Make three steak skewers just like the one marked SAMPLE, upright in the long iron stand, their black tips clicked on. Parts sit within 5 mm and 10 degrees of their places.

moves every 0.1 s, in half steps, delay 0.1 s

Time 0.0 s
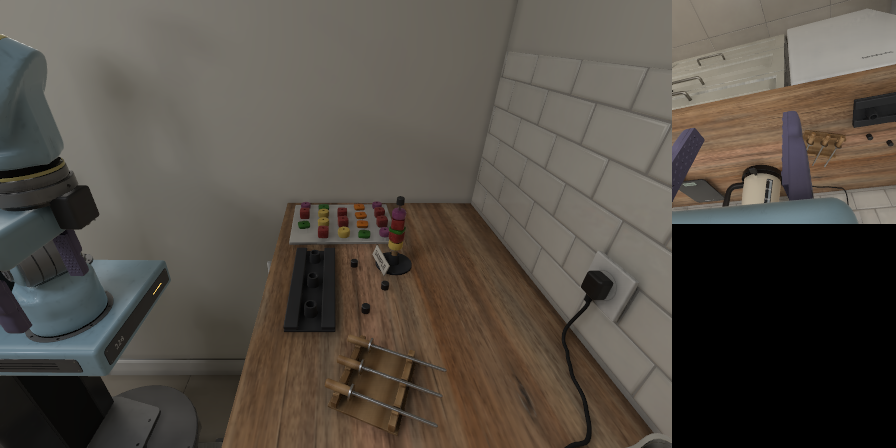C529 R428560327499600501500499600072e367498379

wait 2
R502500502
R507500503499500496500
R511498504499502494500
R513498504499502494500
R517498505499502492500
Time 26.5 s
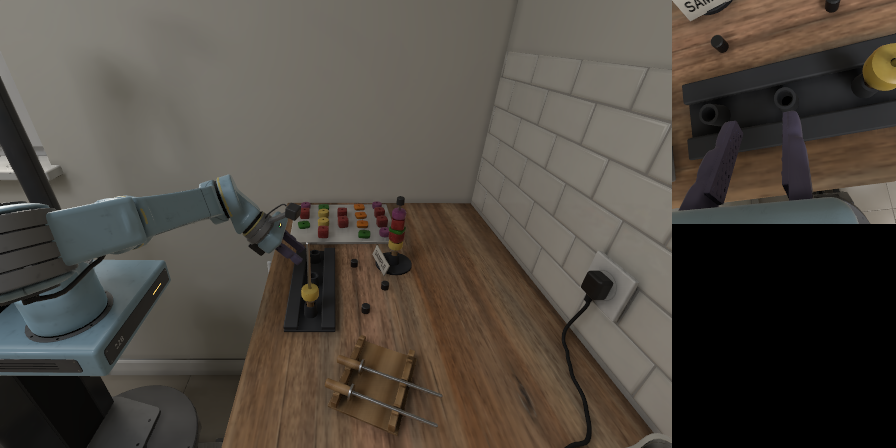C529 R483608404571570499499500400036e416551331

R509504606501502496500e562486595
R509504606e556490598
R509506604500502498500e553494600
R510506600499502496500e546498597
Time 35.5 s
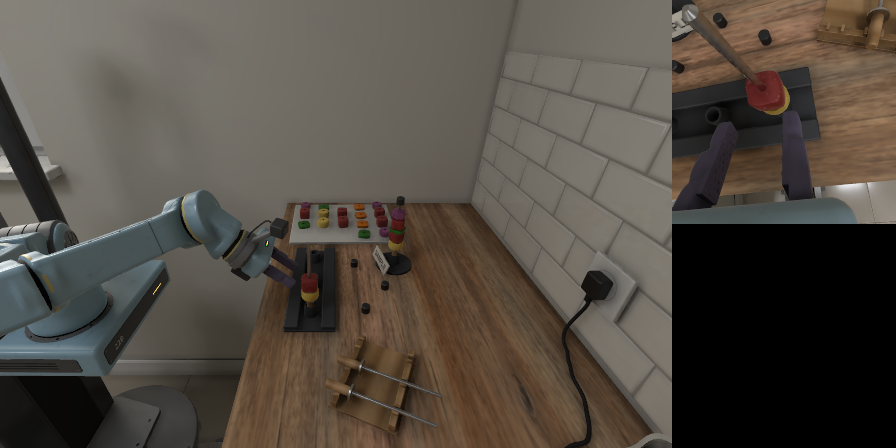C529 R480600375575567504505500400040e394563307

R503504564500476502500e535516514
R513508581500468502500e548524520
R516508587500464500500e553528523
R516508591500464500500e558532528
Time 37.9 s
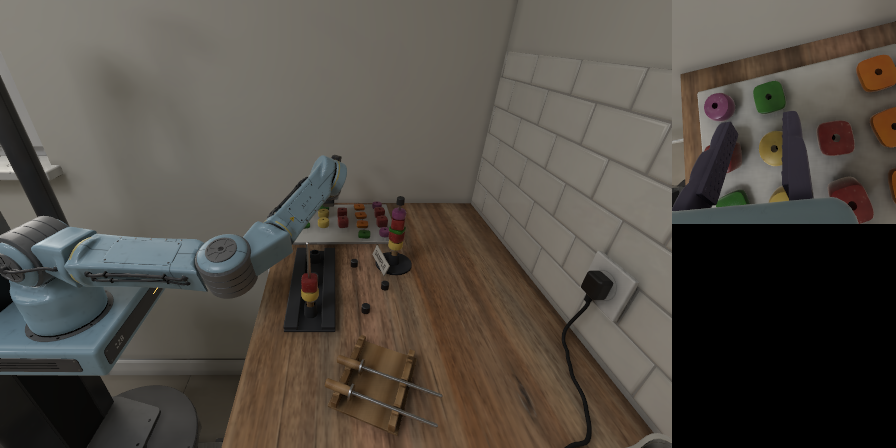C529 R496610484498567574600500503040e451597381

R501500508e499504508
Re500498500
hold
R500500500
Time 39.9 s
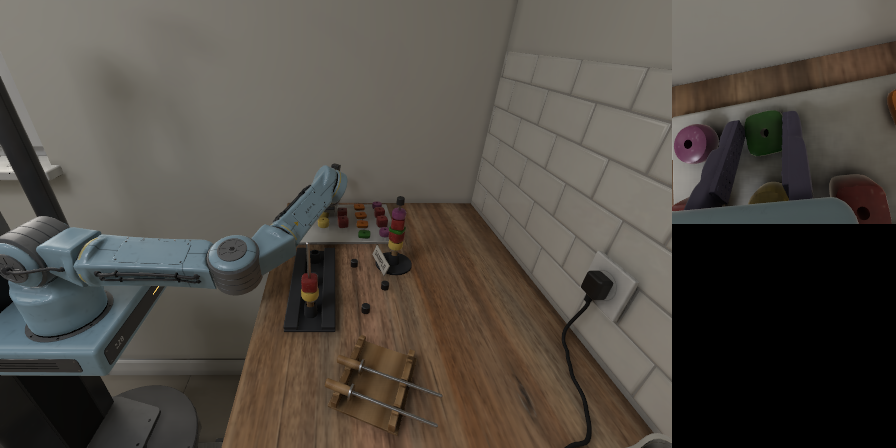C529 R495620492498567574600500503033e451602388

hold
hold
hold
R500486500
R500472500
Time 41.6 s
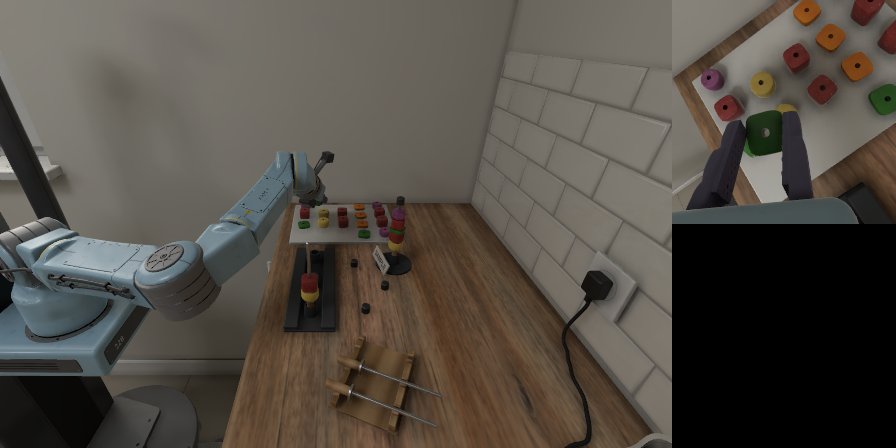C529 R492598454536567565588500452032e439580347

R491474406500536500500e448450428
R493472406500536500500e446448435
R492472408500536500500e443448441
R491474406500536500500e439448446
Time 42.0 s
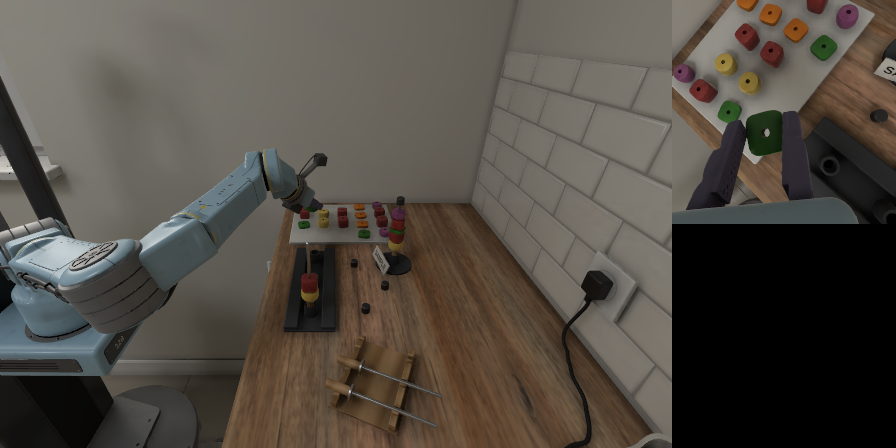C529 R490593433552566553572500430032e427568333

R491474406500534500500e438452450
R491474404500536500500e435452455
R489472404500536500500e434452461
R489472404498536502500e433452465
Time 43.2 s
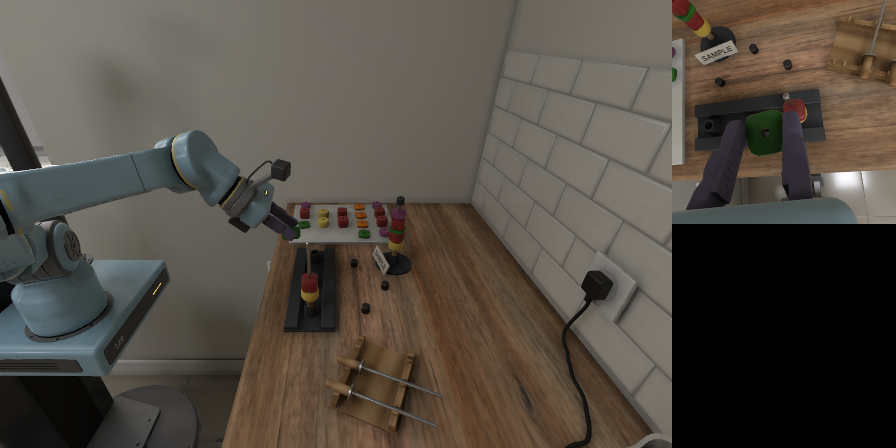C529 R483577375574567503504500400032e387542315

R499496486
hold
R500500500
hold
R502500500
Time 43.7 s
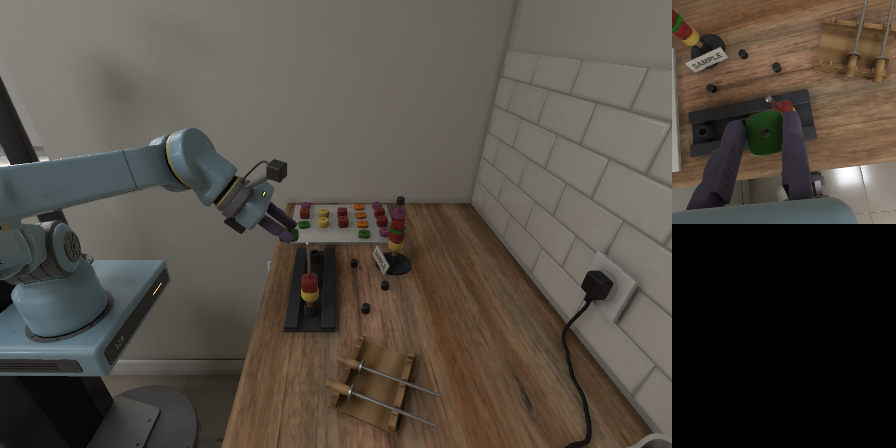C529 R483576373574567501501500400032e386542315

R513502502
R523504502
R535504500
R536506500e531516505
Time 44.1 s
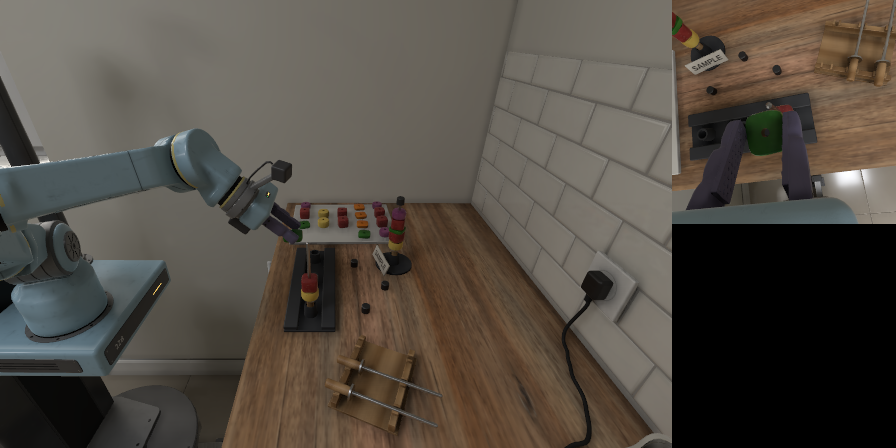C529 R486577373574567501501500400032e389542316

R526510499
R512514500
R502520500
R500530500
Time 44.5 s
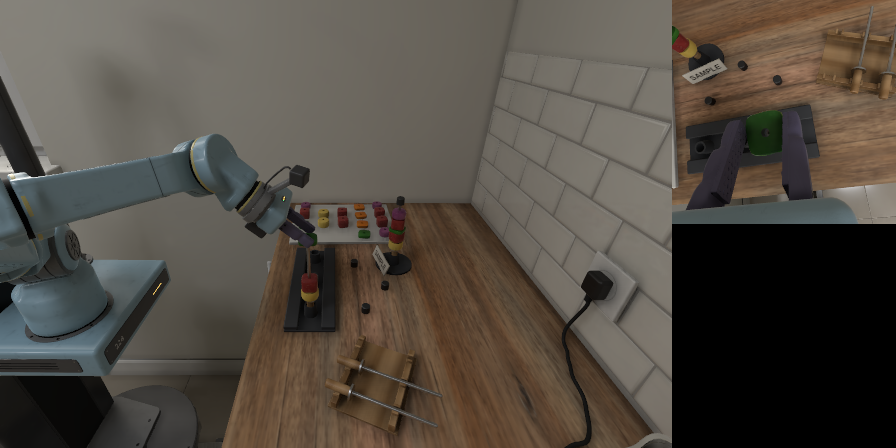C529 R491579373574567501501500400032e393545316

R500548500e510528488
R500564500e516540485
R500568500e516540485
R498558500e514534487
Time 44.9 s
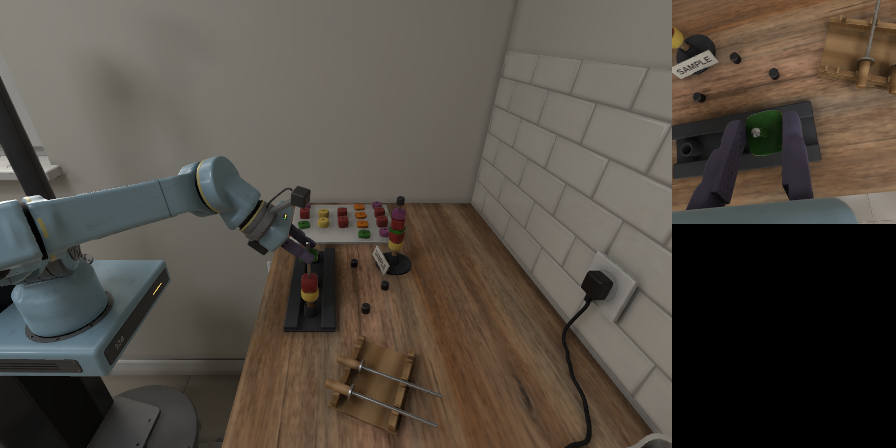C529 R491591373574567501501500400032e396552313

R500540500e511526492
R500526500
hold
R500502500
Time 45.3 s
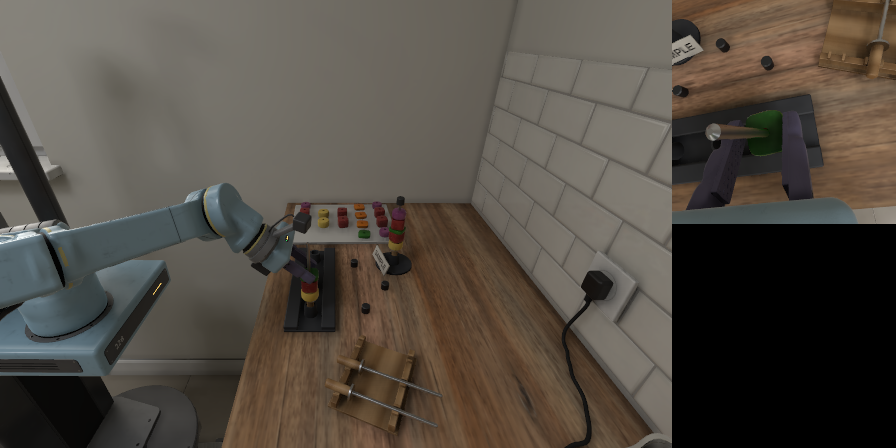C529 R491598373574567501501500400032e397556312

hold
hold
R500500500500500500512
hold
hold
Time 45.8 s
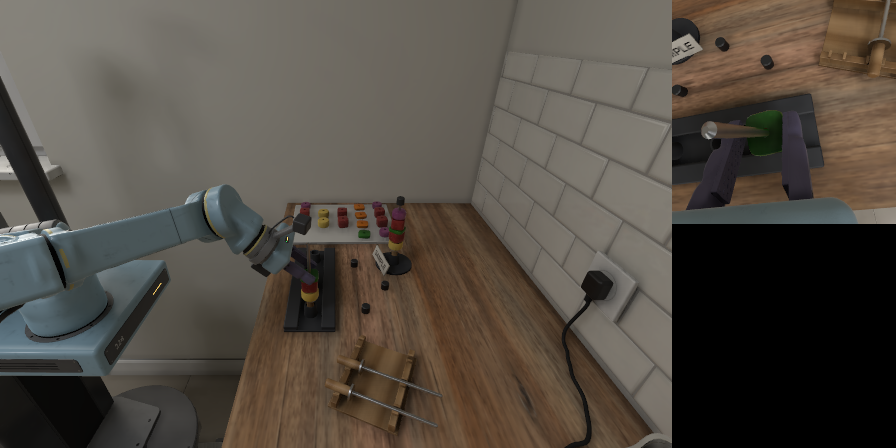C529 R491599373574567501501501400037e397556312

hold
R493498497
R483494495
R469486495
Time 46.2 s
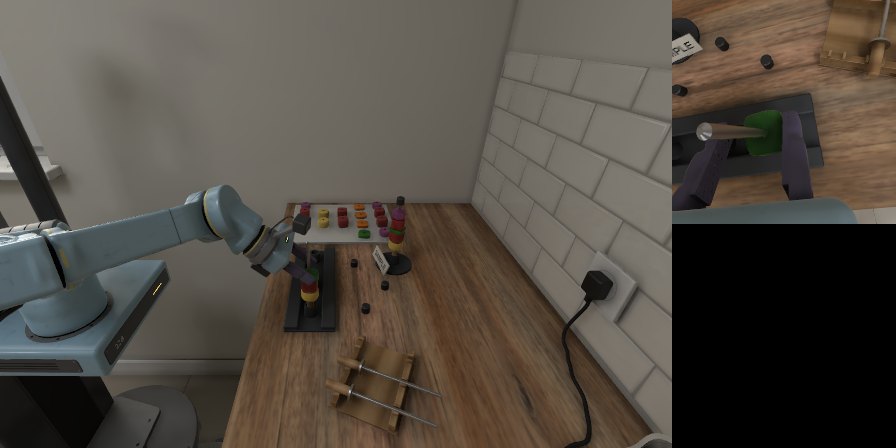C529 R490598372574567501501501400044e396555312

R453480498e462478491
R453480509500500500496e469476495
R470488524e489476508
R490498546e520480523
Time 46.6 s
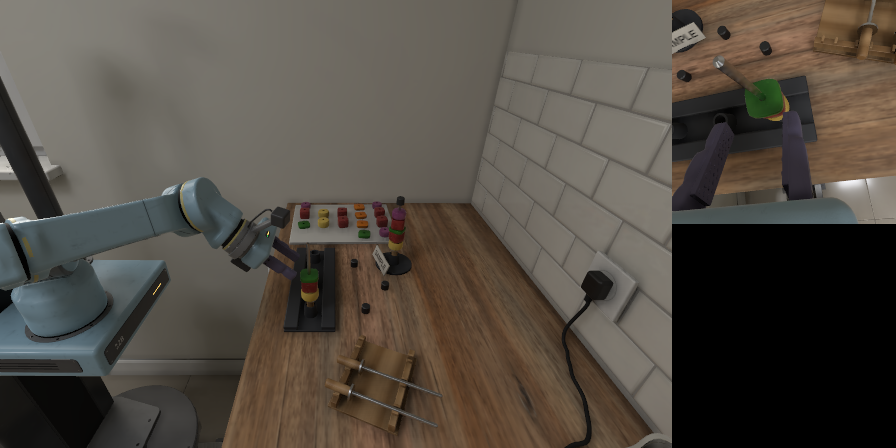C529 R481594374574567502501501400040e390550311

R507506570500498500500e548482540
R514512589e566482553
R518514598500498500500e574484564
R519512604500496500500e576486574
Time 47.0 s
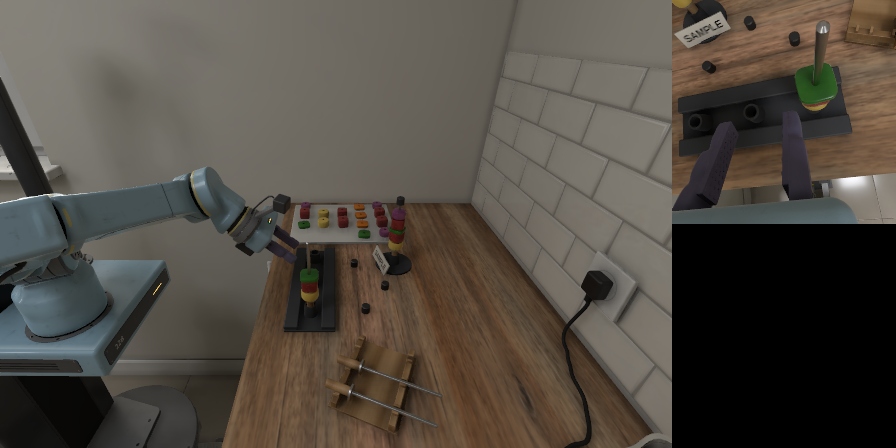C529 R482596390574567502503501400040e403546322

R519514606e575490578
R519514604500498500500e571494581
R519512604500496500500e568500585
R522514602e564506584
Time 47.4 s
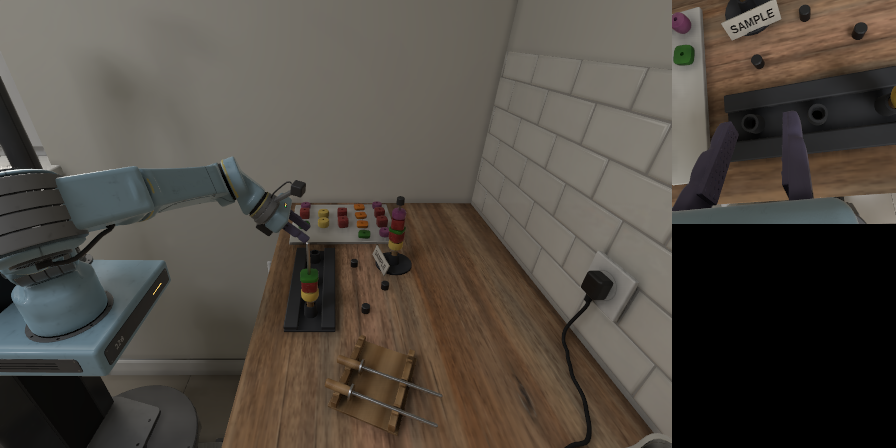C529 R487599413574567504505500400040e419545340

R528516601500496500500e562514584
R540516596e560522583
R552514588500496498500e555532580
R567516579e552542572
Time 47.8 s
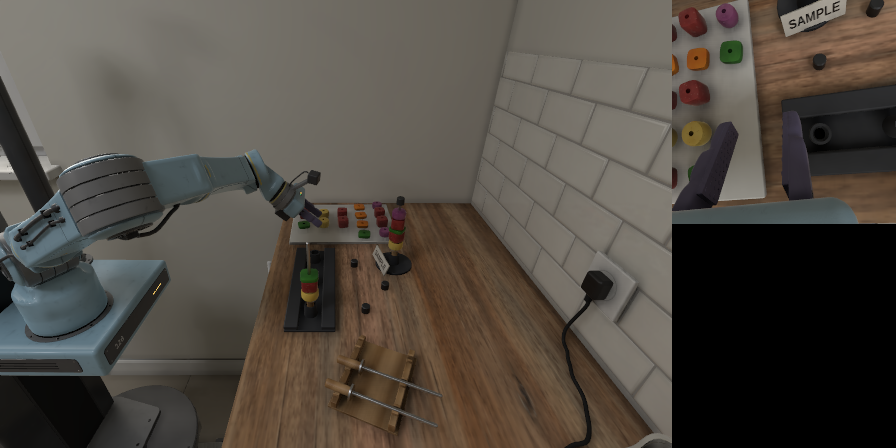C529 R494602434574567505507500400040e433550358

R579518567500496500500e547550567
R586518558e542554562
R588516551500496500500e538554562
R588514549e531552561
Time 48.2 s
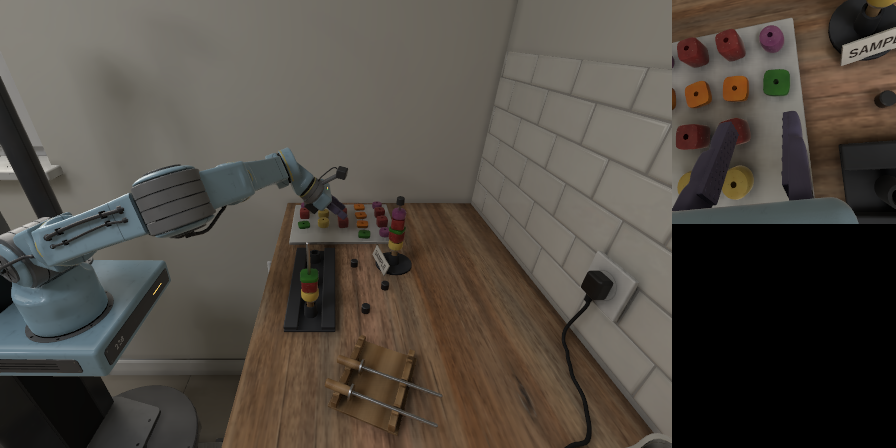C529 R509606447574567506509500400040e440558369

R581514544502496500500e527550562
R563512535e519542551
R542508521500498498500e512530534
R524504510500498498500
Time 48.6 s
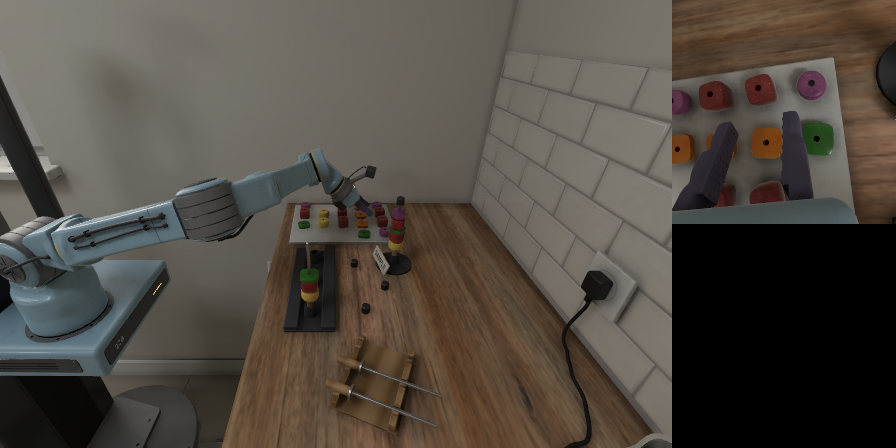C529 R527609458573567508511500401040e447570385

R511500502
hold
hold
hold
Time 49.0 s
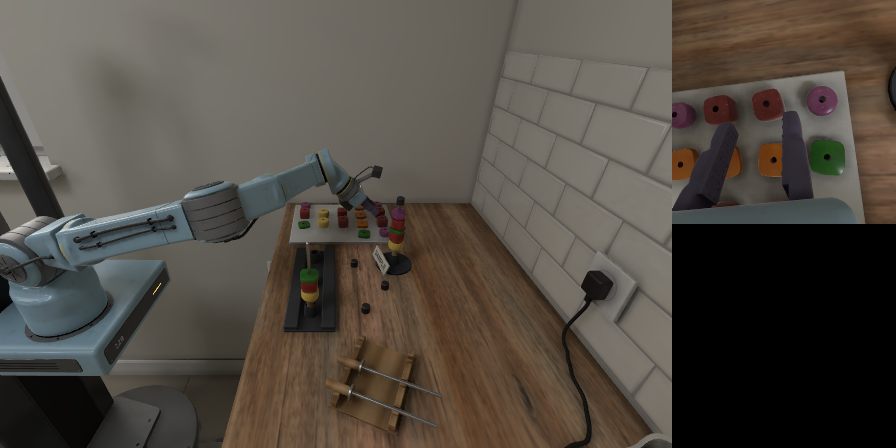C529 R530609459574567509512500401040e447571386

R510504500500498500500
R521510502
R531518505500496500500
R535524504
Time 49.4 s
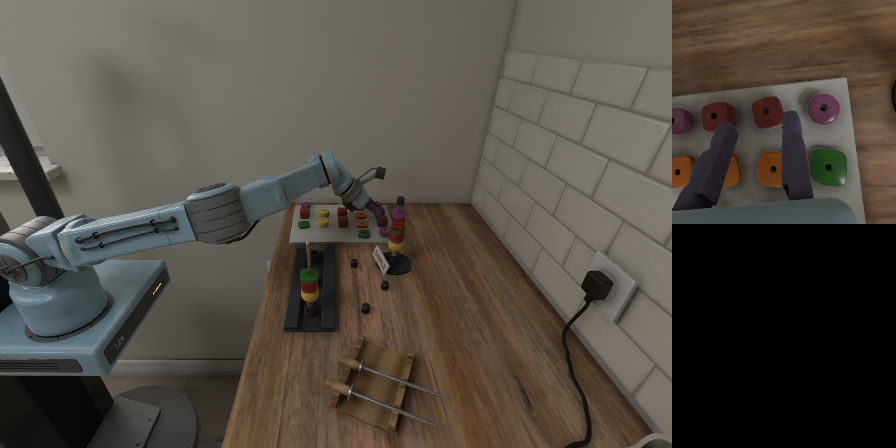C529 R534611460574567510514500401040e448573388

R525532504500498500500
R511536506500498500500
R503532506
R501522504
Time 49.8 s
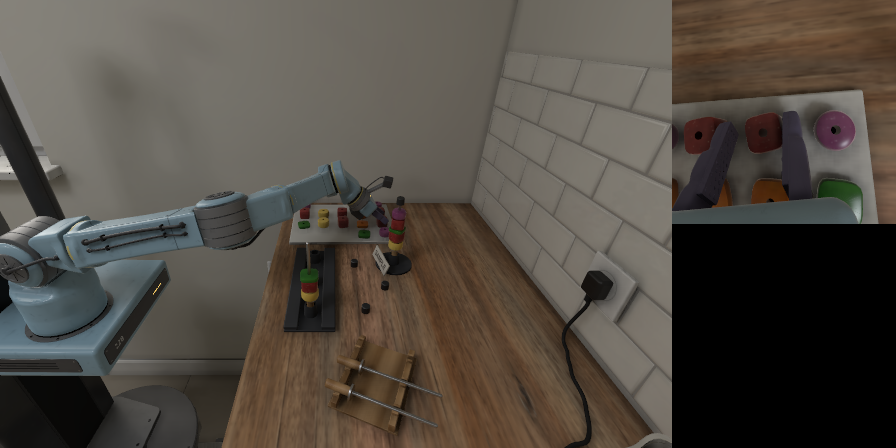C529 R537618461573567511515500401040e449578390

R499512504
hold
hold
R500500500500500500486
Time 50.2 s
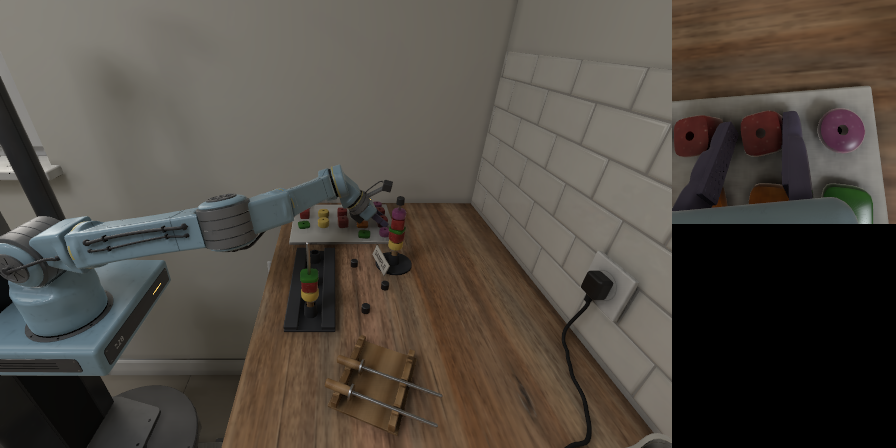C529 R537620461573567511515500401040e449579391

hold
hold
hold
R500500500500500500494
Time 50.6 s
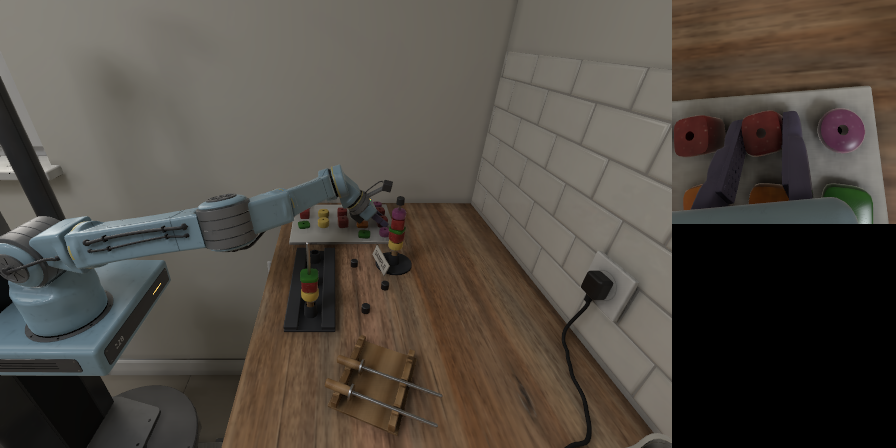C529 R537620461573567511515500401029e449579391

hold
hold
hold
R500488500e500500498
R500474500e498494498
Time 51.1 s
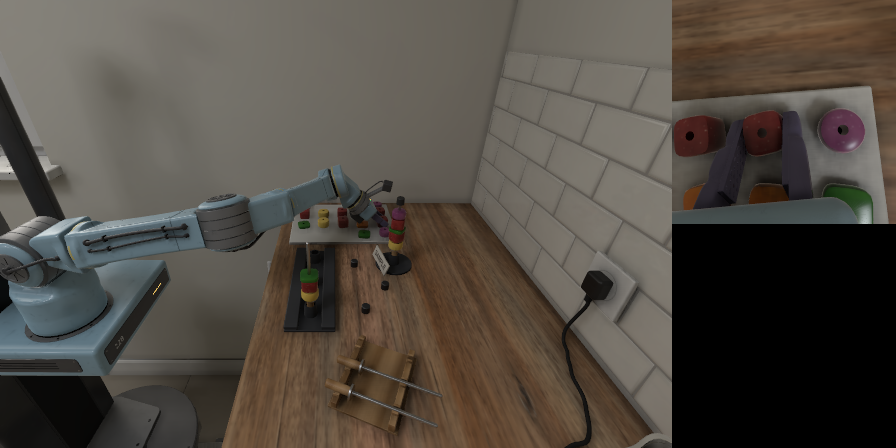C529 R537620461573567511515500401028e449579391

R498458498
R495448493
R488450480
R479462463500502500500
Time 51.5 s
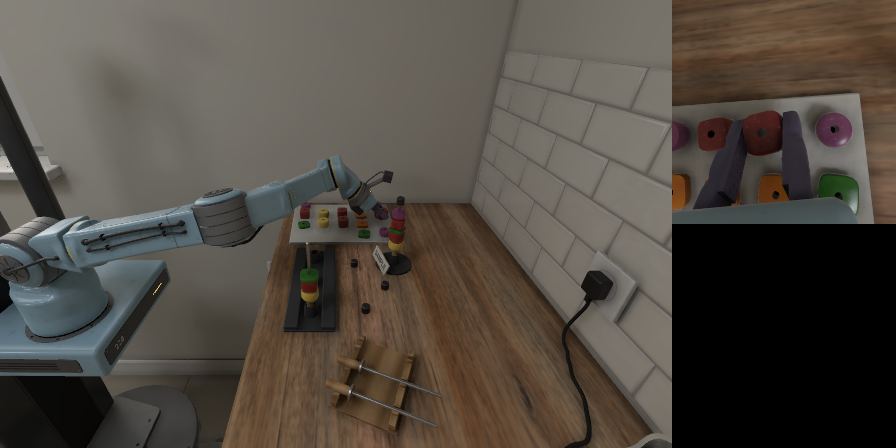C529 R536610460574567511515500401028e448573388

R467464443e486464431
R457462429500504500500e479460416
R453460419
R451460421500504502500
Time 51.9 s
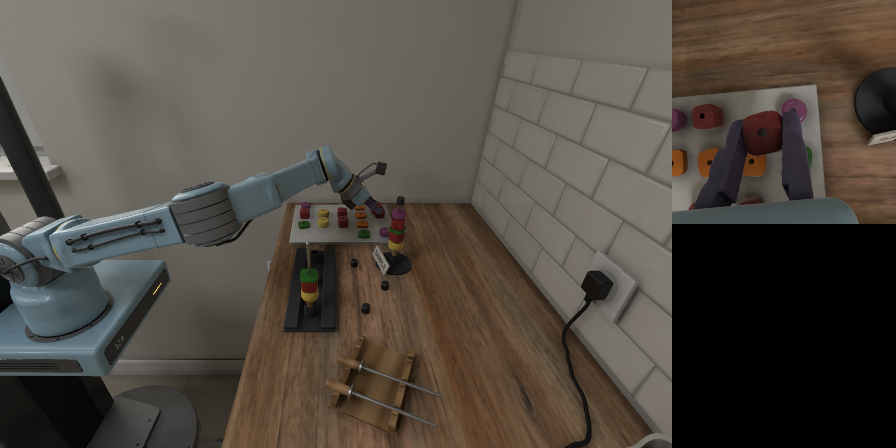C529 R528602447574566510513500401028e443564371

R451458419500504502500e459452420
R451458417500504500500e455456421
R451460417500504500500e452458423
R451460419500504502500e446456428
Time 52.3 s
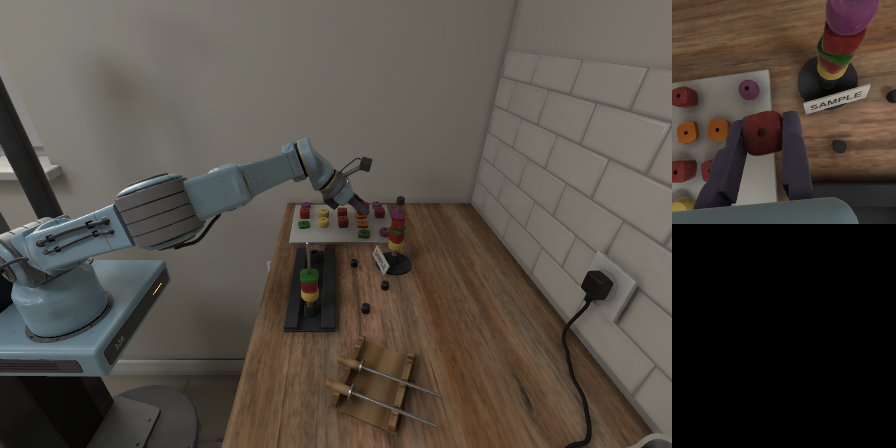C529 R517593429574566508510500401028e433554354

R451458419500504502500e441458431
R451458417500504500500e437462432
R450460415500504500500e433466433
R451462417500504500500e430470437
